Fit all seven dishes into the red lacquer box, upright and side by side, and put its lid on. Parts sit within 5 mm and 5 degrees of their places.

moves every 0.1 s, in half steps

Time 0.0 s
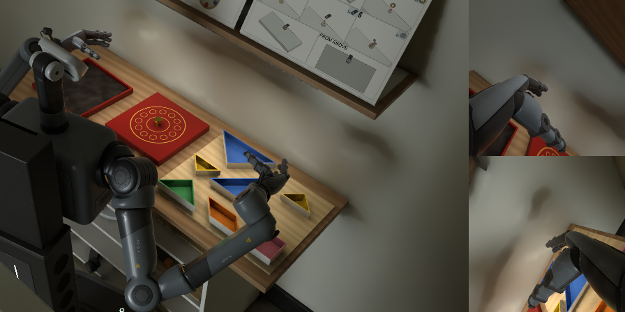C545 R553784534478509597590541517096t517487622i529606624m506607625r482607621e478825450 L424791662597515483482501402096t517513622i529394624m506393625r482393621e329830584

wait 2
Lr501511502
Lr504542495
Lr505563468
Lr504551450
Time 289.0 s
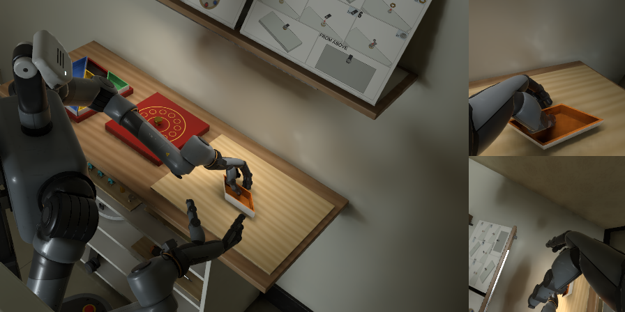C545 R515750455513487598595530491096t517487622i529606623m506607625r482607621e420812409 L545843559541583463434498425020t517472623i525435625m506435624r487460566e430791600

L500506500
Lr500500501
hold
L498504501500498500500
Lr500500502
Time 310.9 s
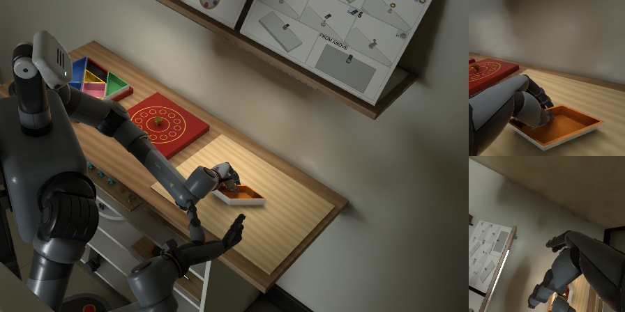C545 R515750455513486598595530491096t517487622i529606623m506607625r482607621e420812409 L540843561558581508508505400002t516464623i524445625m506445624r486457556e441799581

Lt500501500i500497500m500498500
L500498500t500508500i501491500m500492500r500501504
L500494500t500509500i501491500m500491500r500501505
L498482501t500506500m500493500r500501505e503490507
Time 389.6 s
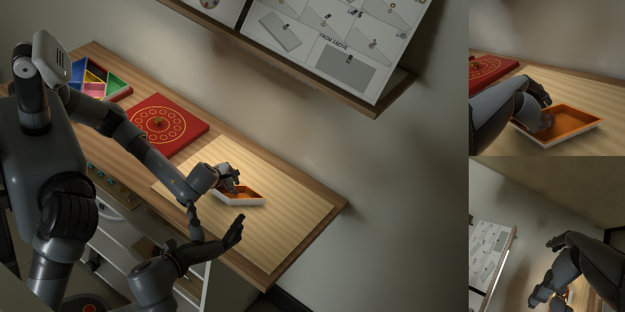C545 R514750455513486598595530491096t517487622i529606623m506607625r482607621e420812409 L539843560555584503508499400019t517471623i525435624m506435624r487460566e439800581

L500504500
Lt500499500i500501500m500502500
Lt500496500i500503500m500504500
Lm500504500
Li500503500m500505500
Lt500497500i500503500m500505500
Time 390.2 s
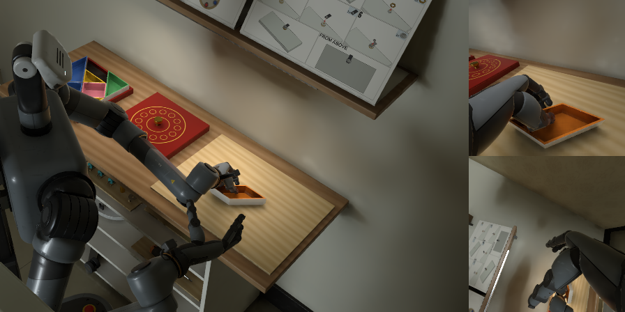C545 R515750455513486598595530491096t517487622i529606623m506607625r482607621e420812409 L539843560555584503508498400012t517467623i525438624m506440624r487460566e440800581

Lt500497500i500504500m500505500
Lt500497500i500504500m500505500
Lt500497500i500504500m500501500
Lt500497500i500504500m500499499
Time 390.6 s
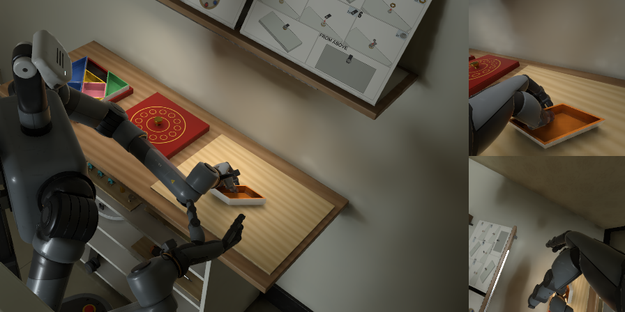C545 R515750455513486598595530491096t517487622i529606623m506607625r482607621e420812409 L539843560555584503508499400004t517464623i524442624m506444625r487460566e440800581

Lt500497500i500504500m500499499
Lt500497500
Lt500497500i500499500
Lt500495498i500504498m500502499
Lt502480491i499512495m500509495r500500499
Lt505467482i498519491m500516491r500500497
Lt506464479i498521490m500517490
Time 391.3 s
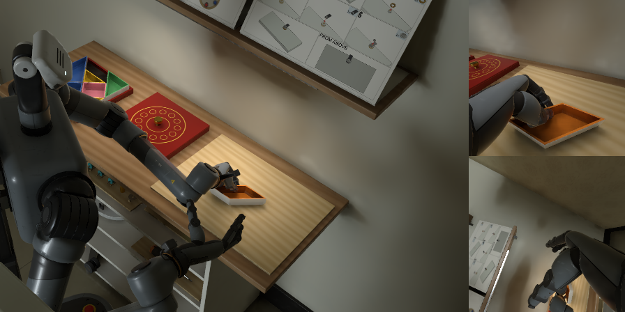C545 R515750455513486598595530491096t517487622i529606623m506607625r482607621e420812409 L539843560555584503508498400000t517459622i524445624m506445623r487459564e440800581

Lm500516491r500500497
L500496500r500500497
L500488500e503492507
L500474500t506468482i498519491m500515492r500500497
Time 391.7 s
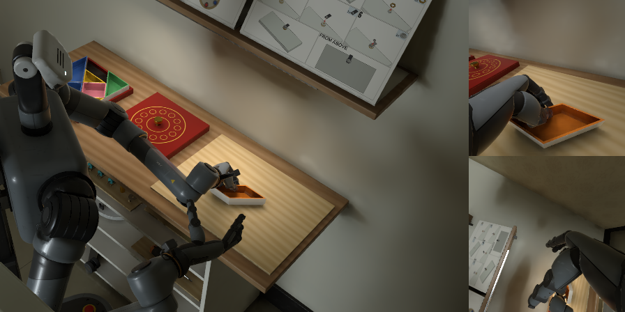C545 R515750455513486598595530491096t517487622i529606623m506607625r482607621e420812409 L539843560555584503508498400000t516458622i524445624m506445623r487459561e440799582

L500462500500502500500t505474487i499516493m500512494
L500452500500506500500t505476489i499515494m500511495r500499497
L503450501500510500500t505472486i499517493m500513494
L504458500500520500500t506469483i498519491m500515492
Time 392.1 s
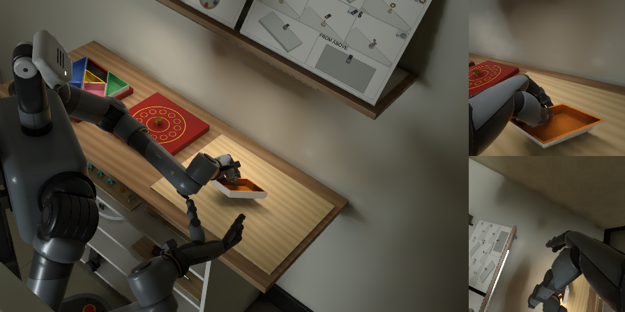C545 R515750455513486598595530491096t517487622i529606623m506607625r482607621e420812409 L539833560555584501504498400000t517459622i524445624m506445623r487459557e440797585

L507468501500530500500t507465480i498521490m500516491r500499499e488480539
L509480500500540500500e480476547
L512490501499548498500r500499499e472476549
L512496501497550499500e470476548
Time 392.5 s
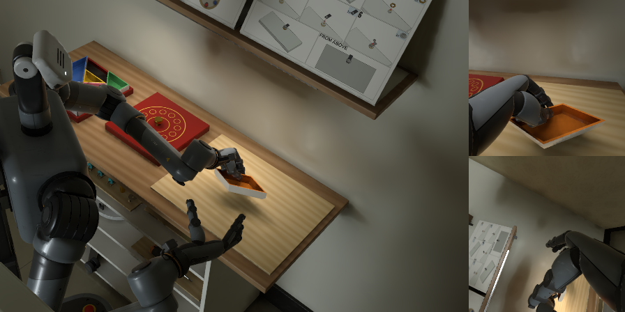C545 R515750455513486598595530492096t517487622i529606623m506607625r482607621e420812409 L542829559553583485476499403000t517459622i524446624m506445623r486457556e436793594

L512498503498552501500
L513502500498548501500
L512506501499542498500
L509510500499532498500
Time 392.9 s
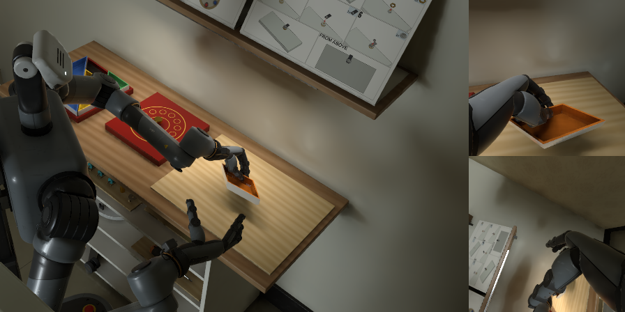C545 R515750455513486598595530491096t517487622i529606623m506607625r482607621e420812409 L544829559545583468443498418000t517459622i524446624m506445623r486457556e431788601

L505510502498522501500
L504508500498512501500
L503506501500506500500
L500506500
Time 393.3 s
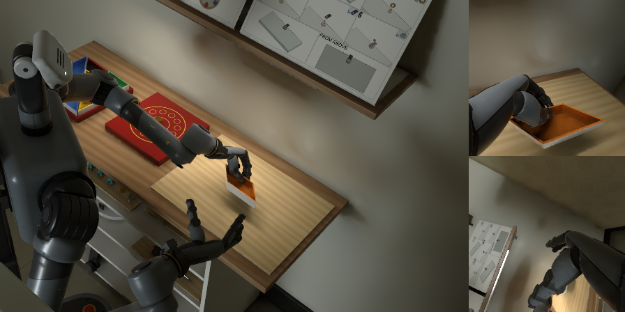C545 R515750455513487598595530491096t517487622i529606623m506607625r482607621e420812409 L545831559540583462435498424000t517459622i524446624m506445623r486457556e430787603

hold
hold
hold
L499504498499498498500
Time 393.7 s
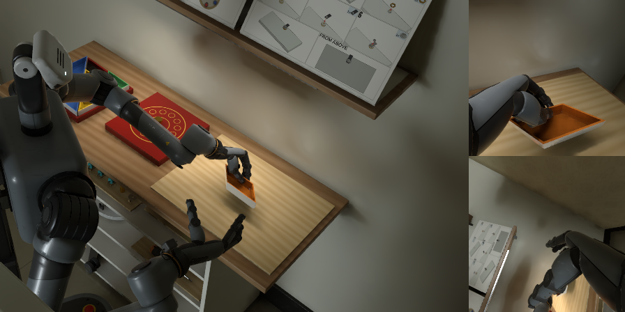C545 R515750455513487598595530491096t517487622i529606623m506607625r482607621e420812409 L545832559541583462435498424000t517459622i524446624m506445623r486457556e430787603

L497510499
L498520501500498496500e495508498
L498530501501498493500
L496536500
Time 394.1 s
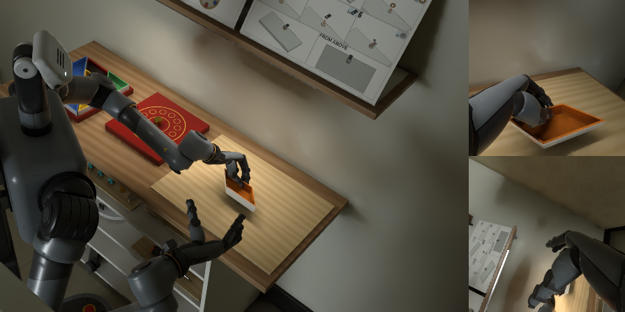C545 R515750455513487598595530491096t517487622i529606623m506607625r482607621e420812409 L545837559544582463436500423000t517459622i524446624m506445623r486457556e428790602

L496534500500498496500
L497528499500498496500
L500522500
L500514500
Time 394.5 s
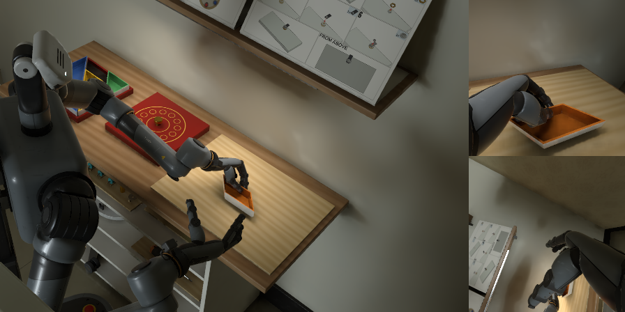C545 R515750455513487598595530491096t517487622i529606623m506607625r482607621e420812409 L544843559546581464436502423000t517459622i524446624m506445623r486457556e427794599

L500508500
hold
hold
L500498500t503481492i499511495m500508496
L500494500t500501500i500501500m500501500
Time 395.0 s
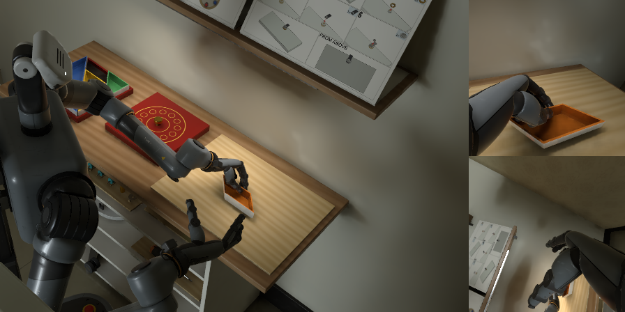C545 R515750455513486598595530491096t517487622i529606623m506607625r482607621e420812409 L544843559546581464436502423000t517459622i524445624m506445623r486457556e427794599

L500494500i500499500m500499500
Lt500501500i500498500m500498500
Lt500500499i500498500m500498500
L500498500t500501500i500497500m500497500
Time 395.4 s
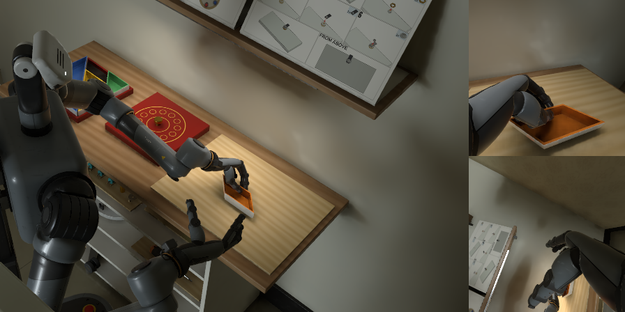C545 R515750455513486598595530491096t517487622i529606623m506607625r482607621e420812409 L544843559546581464436502423003t516462623i524443625m506443624r486457556e427794599

Lt500508500i501492500m500492500r500501504
L500494500t500509501r500501505
L500484500m500496501r500501505
L500472500m500499501r500501505e503482512
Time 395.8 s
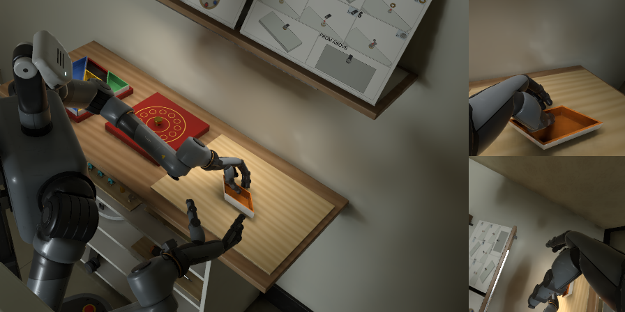C545 R515750455513486598595530491096t517487622i529606623m506607625r482607621e420812409 L544841559546581464436502423018t516470623i525436625m506435624r487458561e427793600

L501468502499502503500r500501505
L501468502500502504500r500501504
L502476499499502507500
L502484499499502507500r500500501
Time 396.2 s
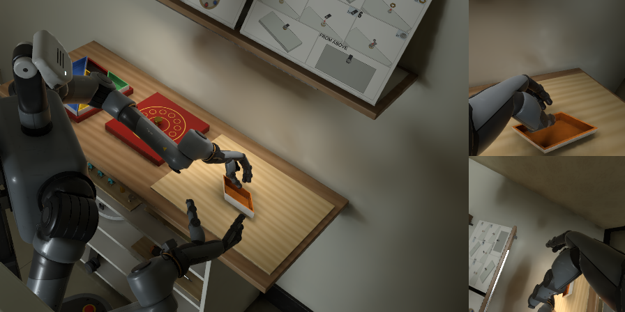C545 R515750455513486598595530491096t517487622i529606623m506607625r482607621e420812409 L545835559543582463435500424019t516471624i525435625m506435625r487460566e429789602

L503494501500502504500
L500502500
L500504500
hold
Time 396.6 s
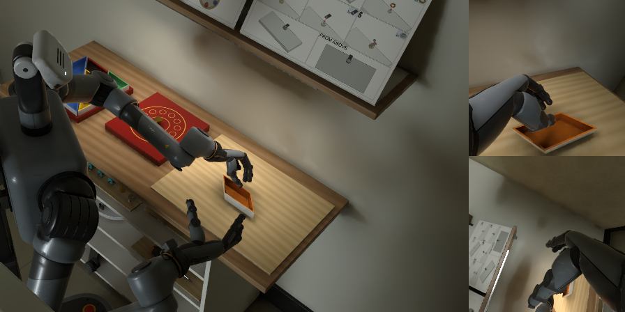C545 R515750455513486598595530491096t517487622i529606623m506607625r482607621e420812409 L545834559541583462435498424019t516471624i525435625m506435625r487460566e429788602

hold
hold
L500504500
L500510500
L499520498501500502500
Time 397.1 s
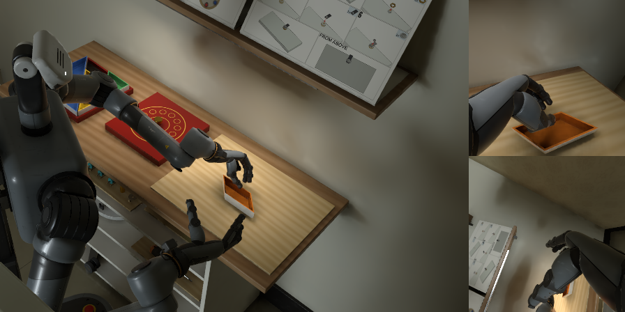C545 R515750455513486598595530491096t517487622i529606623m506607625r482607621e420812409 L545835559541583462435498424019t516471624i525435625m506435625r487460566e429789602

L499528498
L498532496
L499530498
L499522498
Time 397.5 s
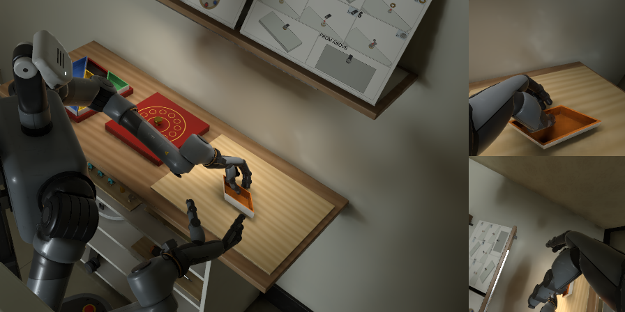C545 R515750455513487598595530491096t517487622i529606623m506607625r482607621e420812409 L545842558541583463435498424019t516471624i525435625m506435625r487460566e429792600

L498514501
L497508499
Lr500500501
L500504500500500500500
hold
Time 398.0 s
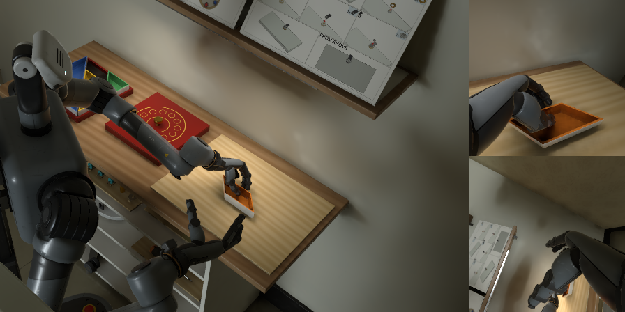C545 R515750455513486598595530491096t517487622i529606623m506607625r482607621e420812409 L545843558541584463435498424019t516471624i525435625m506435625r487460566e429792599

Lt501497500i500503500m500503500
Lt501495500i499505500m500505500
Li499505500m500505500
Lt500496500i499506500m500505500
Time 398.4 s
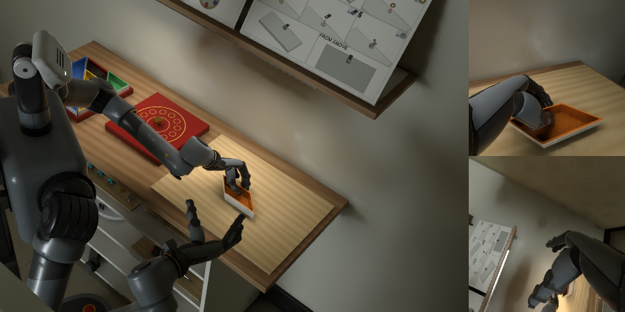C545 R515750455513486598595530491096t517487622i529606623m506607625r482607621e420812409 L545843558541584463435498424010t517467624i525440625m506440625r487460566e429792599

Lt500496500i499506500m500505500
Lt500496500i499506500m500505500
Lt500496500i500501499m500501499
Lt500496500i500500499m500499499
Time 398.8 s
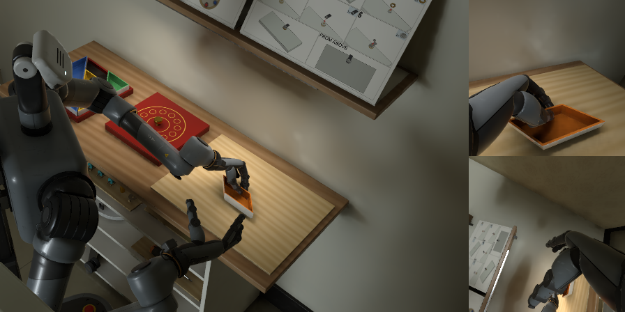C545 R515750455513486598595530491096t517487622i529606623m506607625r482607621e420812409 L545843558541584463435498424002t517462624i524444625m506444625r487460566e429792599

Lt500499500i500501500m500501500
L497498499t501486495i499510497m500509497r500500499
L499490498t504472487i498518493m500516493r500500497e501490506
L500476500t505467482i498520491m500517490
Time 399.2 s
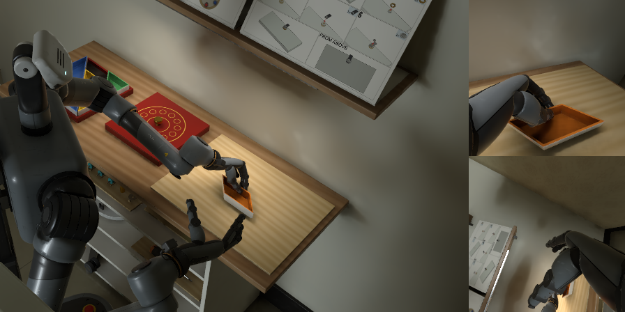C545 R515750455513487598595530491096t517487622i529606623m506607625r482607621e420812409 L545842558541583463435498424000t517460623i524446625m506446624r487459564e429792600

L500462500t504471485i499516492m500514492r500500497
L498452501500496500500t504474487i499515493m500512493r500500497
L496448502500488500500t505470484i499517492m500514492
L494458501500478500500t506467481i498519491m500516490r500500497
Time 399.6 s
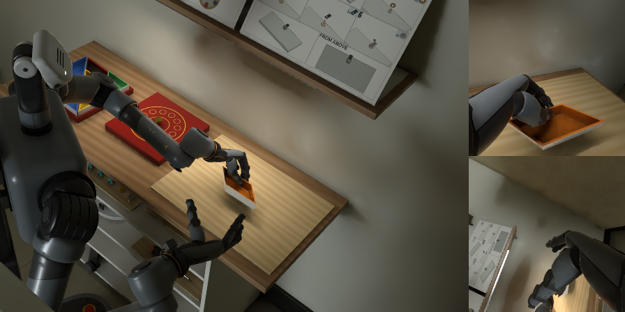C545 R515750455513486598595530491096t517487622i529606623m506607625r482607621e420812409 L544832559543583466440498420000t516460623i524446624m506446624r487459561e429789601

L493470499500470500500t507463478i498521489m500518489e514502491
L491480500500462500500t507464479i498521490r500499497e519510480
L489488501500454500500e523518469
L487496500500448500500r500499498e529522459
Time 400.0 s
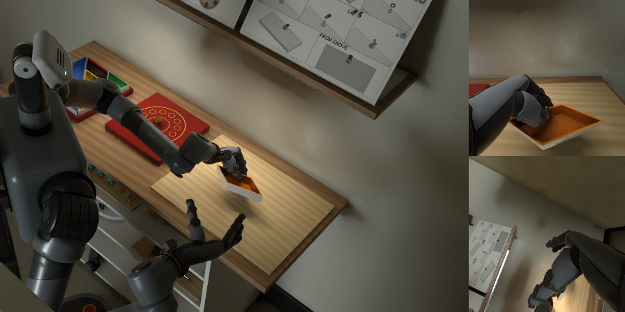C545 R515750455513487598595530491096t517487622i529606623m506607625r482607621e420812409 L542828559552583480466498406000t517460623i524447625m506446624r487458558e433791597

L487500500500448500500e531522454
L488506499500452500500e529520453
L491508500500460500500
L494510501500468500500
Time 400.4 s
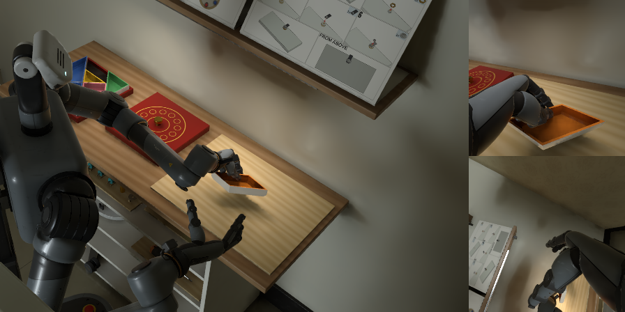C545 R515750455513487598595530491096t517487622i529606623m506607625r482607621e420812409 L540830560555583497499498400000t517460623i524447625m506446624r487458557e439795588

L494512501500476500500
L496510500
L498508501501496502500
L500504500
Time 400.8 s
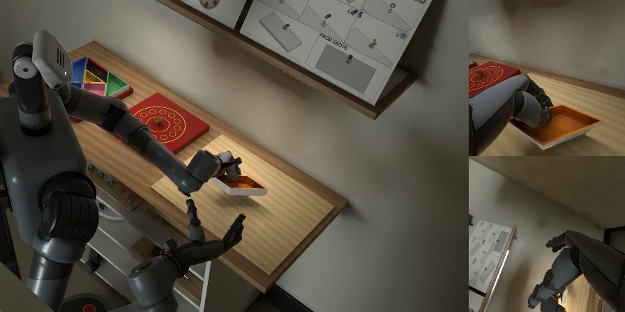C545 R515750455513487598595530491096t517487622i529606623m506607625r482607621e420812409 L539832560555584502507498400000t517460623i524447625m506446624r487458557e441797584

hold
L500500500
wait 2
L500504500499498498500
L500512500501498497500
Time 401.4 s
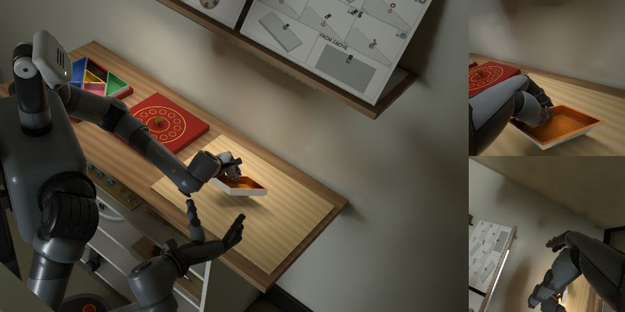C545 R515750455513486598595530491096t517487622i529606623m506607625r482607621e420812409 L539832560555583503508498400000t517460623i524447625m506446624r487458557e441797584

L499522498503500496500
L499528498506500495500
L498534501505498493500
L500534500504498494500e497506495
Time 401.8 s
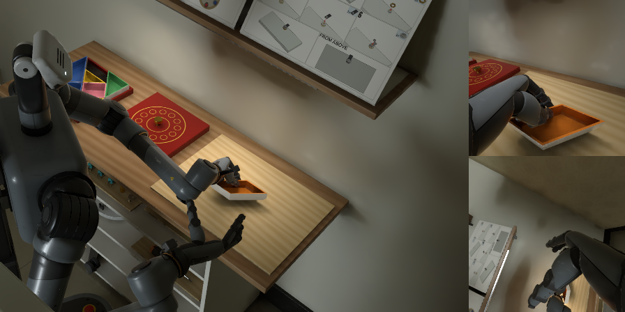C545 R515750455513486598595530491096t517487622i529606623m506607625r482607621e420812409 L540838560558581506508501400000t517460623i524447625m506446624r487458557e440799582

L500528500503500496500e501502497
L500520500
L498514501
L497508499
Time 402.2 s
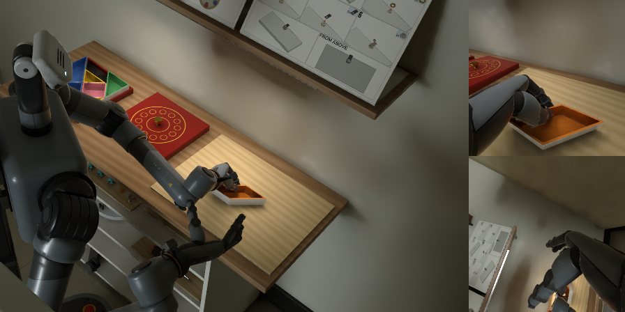C545 R515750455513487598595530491096t517487622i529606623m506607625r482607621e420812409 L540843560559580507508502400000t517460623i524446625m506446624r487458557e440800582

hold
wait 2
L500498500t503480491i499511495m500509495
L500494500t500501500i500501500m500501500
L500494500i500499500m500499500
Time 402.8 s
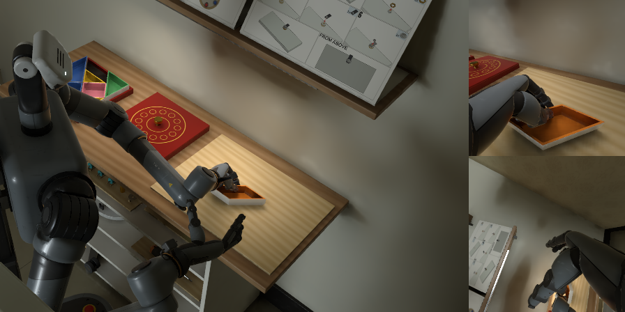C545 R515750455513486598595530491096t517487622i529606623m506607625r482607621e420812409 L540843560559580507508502400000t517461623i524446625m506446624r487458557e440800582

Lt500501500i500498500m500498500
Lt500500499i500498500m500498500
L500498500t500501500i500497500m500497500
Lt500508500i501491500m500492500r500501504
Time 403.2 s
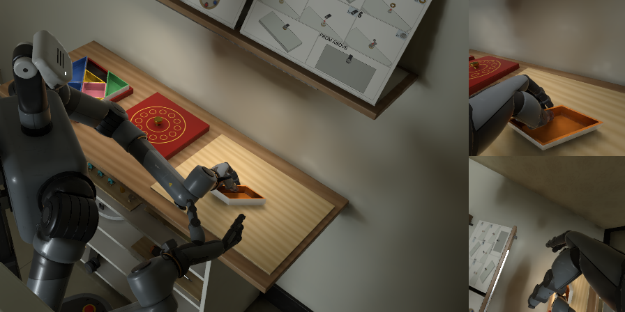C545 R515750455513486598595530491096t517487622i529606623m506607625r482607621e420812409 L540843560559580507508502400003t516463623i524443625m506443624r487458557e440800582

L500496500r500501505
L500484500r500501505
L498470501r500501505
L498466501497500504500m500499501r500501505
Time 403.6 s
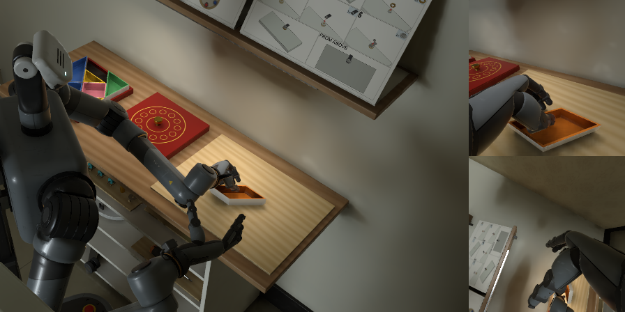C545 R515750455513486598595530491096t517487622i529606623m506607625r482607621e420812409 L540839560559580507508502400018t516471623i525435625m506436624r487460563e440799582

L500468500495500504500
L501476502494500505500t500501501m500499500
L500486500495502507500
Le504492505
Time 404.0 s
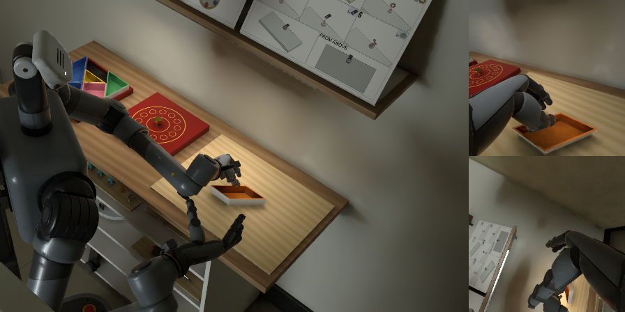C545 R515750455513486598595530491096t517487622i529606623m506607625r482607621e420812409 L539834560556583503508499400020t516472624i525435625m506435625r487460567e440798583

L500502500499500503500
L500504500498500501500
hold
hold
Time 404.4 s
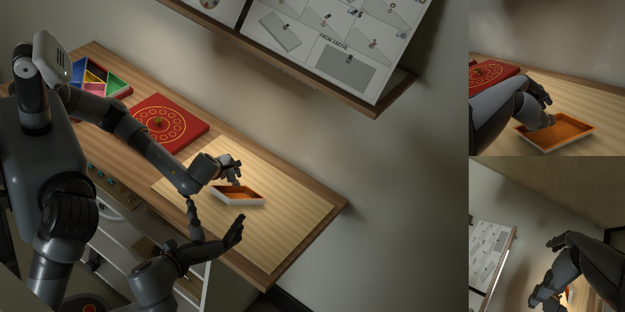C545 R515750455513486598595530491096t517487622i529606623m506607625r482607621e420812409 L539834560555583502507498400020t516472624i525435625m506435624r487460567e440798584

L500504500
L500510500
L499520498
L497528499
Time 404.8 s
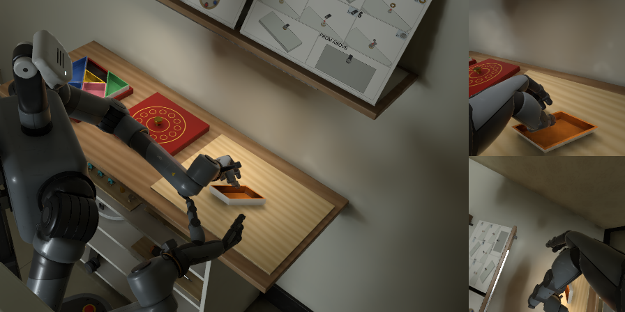C545 R515750455513486598595530491096t517487622i529606623m506607625r482607621e420812409 L539837560555584502507498400020t516472624i525435625m506435624r487460567e440798583

L497532499
L500530500502502499500
L500524500
L500514500
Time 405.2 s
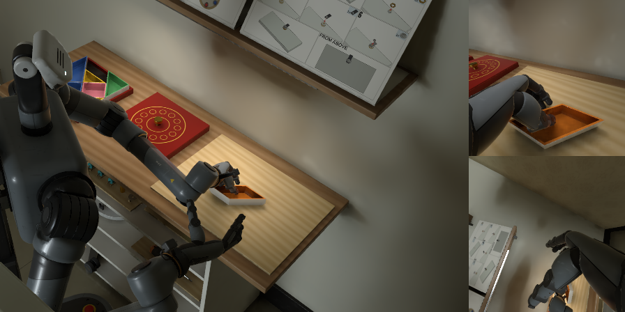C545 R515750455513487598595530491096t517487622i529606623m506607625r482607621e420812409 L539843560555583502507498400020t516472624i525435625m506435624r487460567e439800582

L498506501
hold
Lr500499501
hold
L500504500t501496500i500504500m500503500
Lt501494500i499506500m500505500r500500501
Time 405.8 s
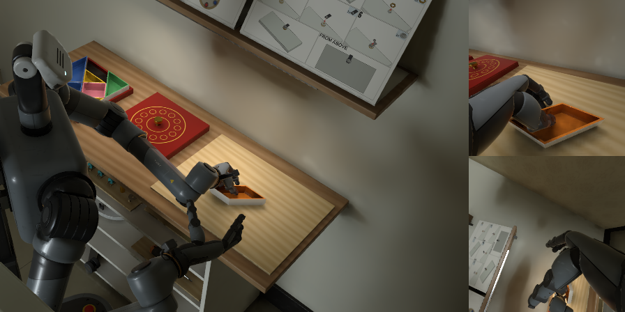C545 R515750455513486598595530491096t517487622i529606623m506607625r482607621e420812409 L539843560555583502507498400019t516471624i525436625m506435624r487460566e439800582

Lt500494500i499506500m500505500
Lt500494500i499507500m500505500
Lt500495500i499507500m500505500
Lt500494499i499507499m500505500
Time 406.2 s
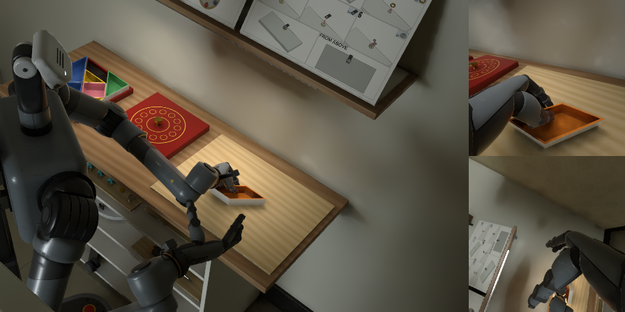C545 R515750455513486598595530491096t517487622i529606623m506607625r482607621e420812409 L539843560555583502507498400004t517464624i524443626m506442625r487460566e439800582

Lt500494500i500502499m500505500
L500498500t500499500m500505500
L500490500t502485494i499511496m500506496r500500499
L500476500t504472486i498519493m500513492r500500497e504490509
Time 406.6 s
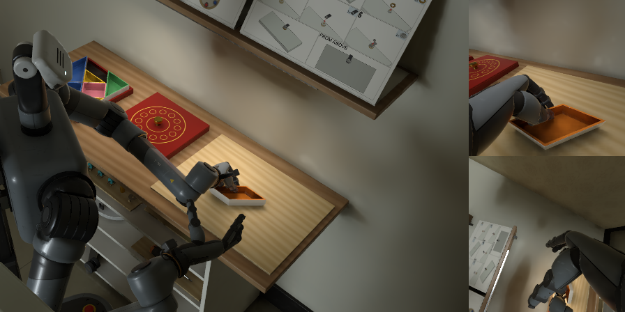C545 R515750455513486598595530491096t517487622i529606623m506607625r482607621e420812409 L539843560555583502507498400000t517462624i524446625m506445625r487460566e439800582

L500462500t504470485m500512492e506486513
L500454500500504500500t505469484i499517492m500513492r500500497
L503452501500512500500t506466482i498519491m500514492r500500497
L504456500500520500500t507463479i498521490m500516491
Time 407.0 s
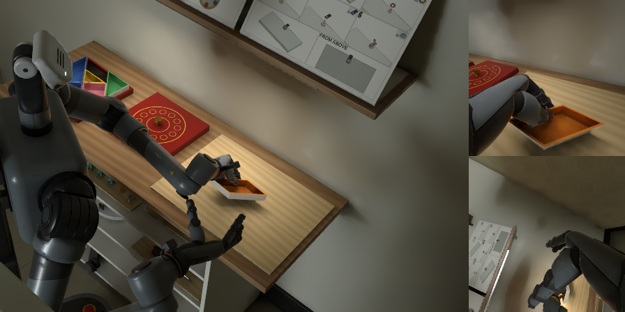C545 R515750455513486598595530491096t517487622i529606623m506607625r482607621e420812409 L539834560555583500502499400000t516461623i524447625m506446624r487460562e440797585

L507466501500528500500t508461477i498521489m500517490r500500497
L510480502500538500500
L512490501498548501500i498522489r500499497e473474551
L512496501498552501500e471472551
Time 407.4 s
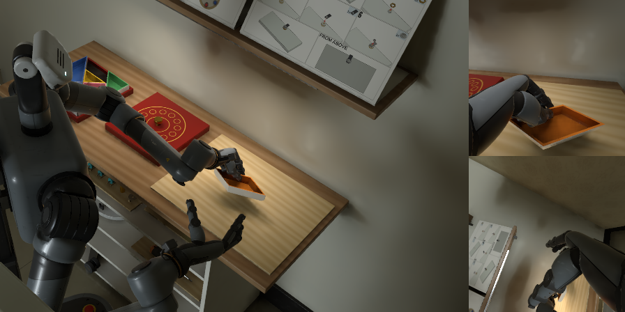C545 R515750455513486598595530491096t517487622i529606623m506607625r482607621e420812409 L541829559553584485475498403000t516460623i524447625m506446624r487459559e436793594

L512498501499552498500e471474545
L513502500499546498500r500499499e475478536
L512506501497540499500e482480527
L509510500498532501500
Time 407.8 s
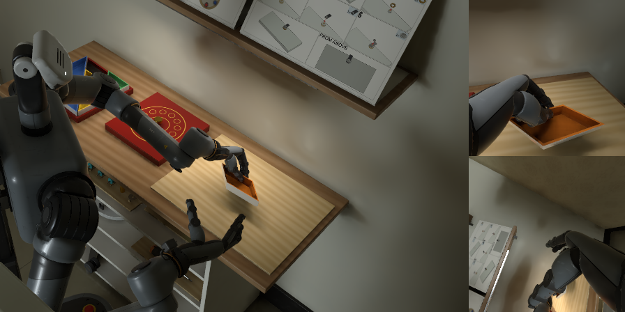C545 R515750455513486598595530491096t517487622i529606623m506607625r482607621e420812409 L544829559545583468444498417000t516460623i524447625m506446624r487458557e431788601

L505510502500524500500
L503508501
L501508502498504501500
L502504499498502501500
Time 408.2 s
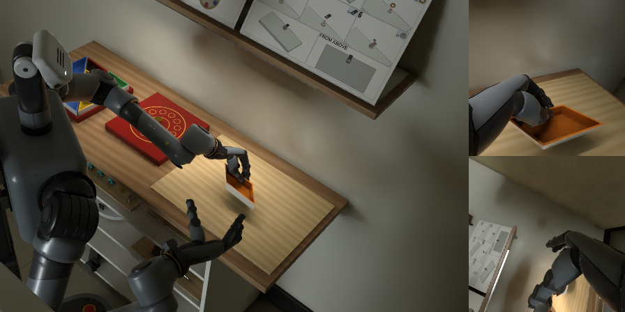C545 R515750455513486598595530491096t517487622i529606623m506607625r482607621e420812409 L545832559541583463435498424000t516460623i524447625m506446624r487458557e430787603

L500500500
hold
hold
L500504500499500498500
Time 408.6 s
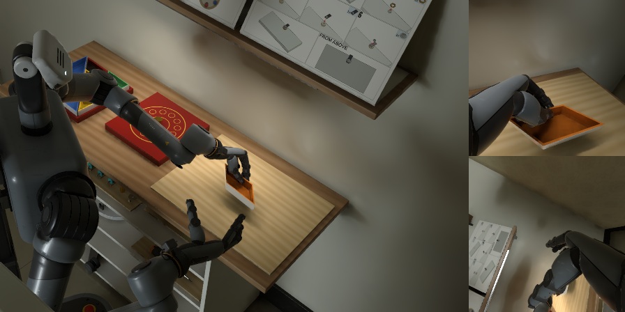C545 R515750455513486598595530491096t517487622i529606623m506607625r482607621e420812409 L545832559541583462435498424000t516460623i524447625m506446624r487458557e429787603

L500512500496498497500
L498522501496498495500
L496530502493498495500
L499534503492496493500
